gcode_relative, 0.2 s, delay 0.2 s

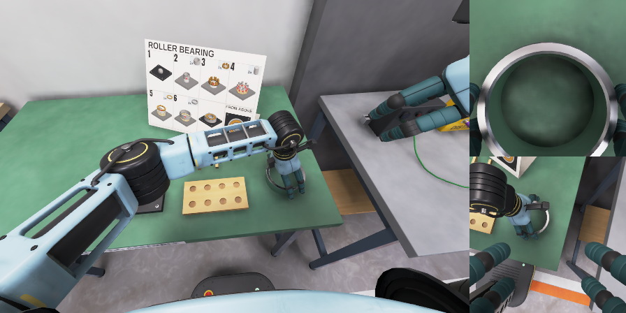R 321 -284 340, 41 12 -91, 28 -96 0, 64, tips 19 -40 124, 19 40 123, -19 40 124, -19 -40 124. L 420 -197 25, 5 -24 -97, -97 -24 1, 112, tips 19 68 129, 19 -70 128, -19 -70 128, -19 70 128. Base. Camera 126 -9 539, 59 -5 -80, -9 -100 0

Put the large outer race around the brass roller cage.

T1 G91 G1 X0.0 Y0.0 Z0.0 A0.0 B0.0 C0.0 S64.2
T2 G91 G1 X0.0 Y0.0 Z0.0 A0.0 B0.0 C0.0 S98.5
T2 M100 (thumb) 0.1 -26.8 1.2
T2 M100 (index) 0.0 39.7 -1.7
T2 M100 (middle) 0.0 39.1 -2.2
T2 M100 (ring) 0.0 -38.9 -2.1
